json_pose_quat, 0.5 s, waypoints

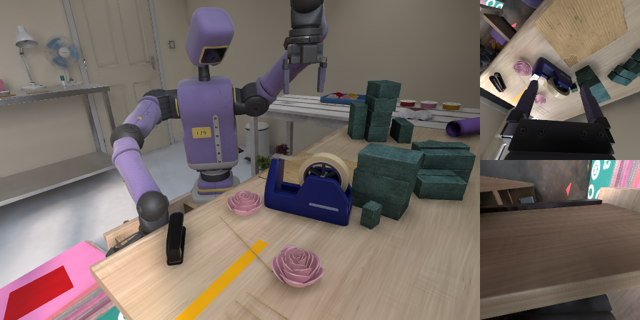R 472 -127 16, -10 -12 -99, -63 -76 16, 20. L 379 249 412, 0 0 -100, 0 100 0, 68. Camera 1005 76 498, -93 3 -38, 5 100 -5
{"right": {"position": [0.472, -0.127, 0.016], "rotation": [0.075, 0.938, -0.337, -0.026], "gripper": 0.020}, "left": {"position": [0.379, 0.249, 0.412], "rotation": [0.001, 0.001, -1.000, 0.001], "gripper": 0.068}}

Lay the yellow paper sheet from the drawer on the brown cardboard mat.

{"right": {"position": [0.470, -0.128, 0.022], "rotation": [0.073, 0.938, -0.336, -0.028], "gripper": 0.023}, "left": {"rotation": [0.000, 0.001, -1.000, 0.001]}}
